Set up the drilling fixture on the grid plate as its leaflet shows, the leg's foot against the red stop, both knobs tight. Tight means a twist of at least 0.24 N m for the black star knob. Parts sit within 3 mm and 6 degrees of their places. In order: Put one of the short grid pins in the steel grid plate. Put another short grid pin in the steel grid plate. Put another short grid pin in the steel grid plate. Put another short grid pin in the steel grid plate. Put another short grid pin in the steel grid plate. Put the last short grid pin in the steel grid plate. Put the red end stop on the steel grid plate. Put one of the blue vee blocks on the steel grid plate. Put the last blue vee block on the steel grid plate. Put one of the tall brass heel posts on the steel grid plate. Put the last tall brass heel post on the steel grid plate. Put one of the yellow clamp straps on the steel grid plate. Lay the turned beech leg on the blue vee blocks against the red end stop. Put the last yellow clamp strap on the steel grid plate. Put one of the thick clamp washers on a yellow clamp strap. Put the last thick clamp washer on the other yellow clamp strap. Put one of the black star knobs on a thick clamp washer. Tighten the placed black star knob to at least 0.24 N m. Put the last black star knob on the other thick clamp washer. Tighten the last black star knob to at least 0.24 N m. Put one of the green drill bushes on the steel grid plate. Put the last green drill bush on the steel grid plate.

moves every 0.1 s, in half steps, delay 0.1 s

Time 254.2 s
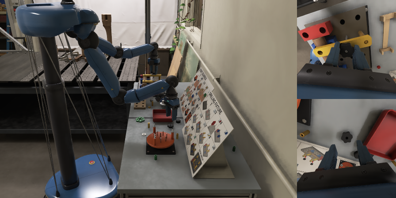C526 R530688580502600500450501586050e452653585 L508675755500600500589500455034e436619719

R496552499
R498556500500502502500 L498490500
R498546500 L498472500
R498530502 L481460502500498500500
R498518500 L449460507500492500500
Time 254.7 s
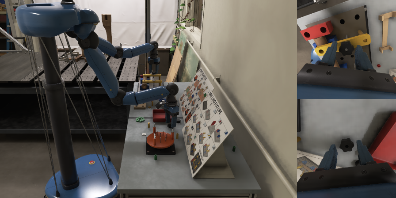C526 R529701580500600500451500587050e450654585 L507670755500600500589500454046e435620719

R498508500500500500460 L423474514503488497500
R500502500500500500460 L412488518506486489500
R500498500500500500460 L406500518510486484500
L398510519510486484500
R500500500 L391518521509484486500
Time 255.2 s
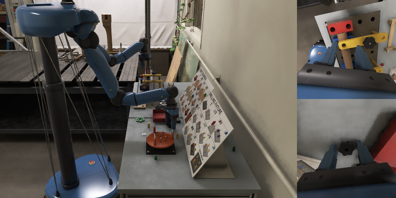C526 R529702580500600500451500587047e450654585 L485666760510599506593493465046e415641716

R500500500500500498460 L389526521506482491500
L391530519505484495500
L413524516503486497500
L438514511502490500500
L468512505
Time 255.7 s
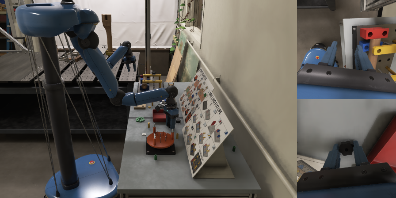C526 R529702580501600500451500587035e449654585 L458672765516598513597487478046e396653710

L490512500499498504500
hold
hold
hold
R500470500
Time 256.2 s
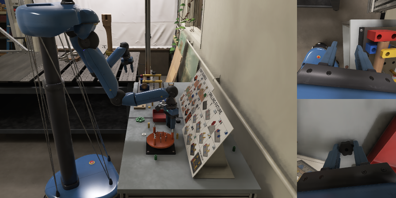C526 R529703580500600500451500587035e450654585 L455674765514598514597489479046e395653709

R500440500
R500430500
R499434506500496498500
R496446538500474492500
R492458574497448485500
